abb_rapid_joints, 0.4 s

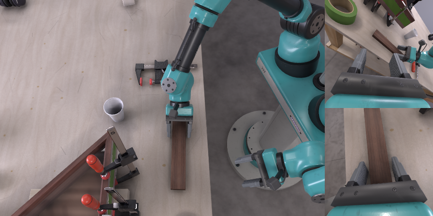R joints -17 46 96 60 24 72, 632 58 926, 28 72 -64, 94 -35 1, 61. L joints 18 8 131 127 23 44, 509 284 1050, 84 -24 -49, -1 -91 41, 59. Camera 758 446 1923, -9 -45 -89, -95 30 -6
T_ROB_R: MoveAbsJ [-17.3,46.0,96.2,59.8,23.9,71.8], vmax, fine, tool0;
T_ROB_R: g_MoveTo 61.1;
T_ROB_L: MoveAbsJ [18.4,7.9,131.3,126.5,23.0,43.8], vmax, fine, tool0;
T_ROB_L: g_MoveTo 59.3;

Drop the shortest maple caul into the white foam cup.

T_ROB_R: MoveAbsJ [-17.3,46.0,96.2,59.7,24.0,71.9], vmax, fine, tool0;
T_ROB_R: g_MoveTo 39.6;
